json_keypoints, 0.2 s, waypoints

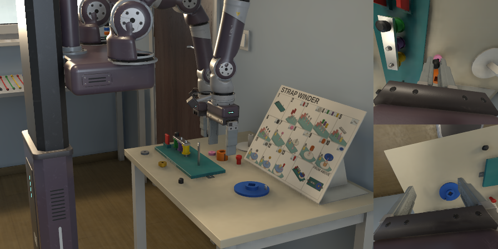R 295 -258 171, 0 0 -100, 0 100 0, 94. L 460 156 70, 0 0 -100, 100 0 0, 15. Base. Camera -362 -1446 629, 40 87 -28, 91 -42 0
{"right": {"points": [295.1, -258.4, 291.0, 294.7, -315.1, 170.8, 294.7, -201.1, 171.2]}, "left": {"points": [460.4, 155.8, 189.8, 478.0, 155.9, 69.8, 442.6, 156.1, 69.8]}, "base": [0.0, 0.0, 0.000]}

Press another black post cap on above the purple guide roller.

{"right": {"points": [295.2, -258.1, 291.1, 294.9, -314.9, 171.0, 294.9, -200.9, 171.2]}, "left": {"points": [408.3, 164.5, 213.1, 417.2, 165.1, 93.0, 397.2, 165.2, 93.2]}, "base": [-0.1, 0.0, 0.000]}
